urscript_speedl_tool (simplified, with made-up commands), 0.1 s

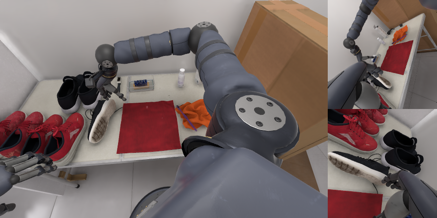R -223 477 429, 31 95 -5, -89 30 35, 88, tips 15 -4 125, 21 98 126, 4 98 126, -13 98 122, -28 99 105. L -307 364 54, -4 97 23, -59 17 -79, 88, tips 15 5 124, 21 -99 125, 4 -98 125, -13 -99 122, -27 -95 107. Camera 627, 0 79 61, 100 0 0

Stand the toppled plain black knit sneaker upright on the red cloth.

right: speedl(in_tool([0.112, 0.163, -0.070, 0.16, -0.02, -0.49]), a=5)
right: rq_move(0)
right: set_thumb([0.000, -0.063, -0.031])
right: set_index([0.000, 0.062, -0.031])
right: set_middle([0.000, 0.071, -0.020])
right: set_ring([0.000, 0.063, -0.019])
right: set_little([-0.002, 0.052, -0.036])
left: speedl(in_tool([0.000, 0.000, 0.000, 0.00, 0.00, 0.00]), a=5)
left: rq_move(21)
left: set_thumb([0.000, 0.000, 0.000])
left: set_index([0.000, 0.000, 0.000])
left: set_middle([0.000, 0.000, 0.000])
left: set_ring([0.000, 0.000, 0.000])
left: set_little([0.000, 0.000, 0.000])
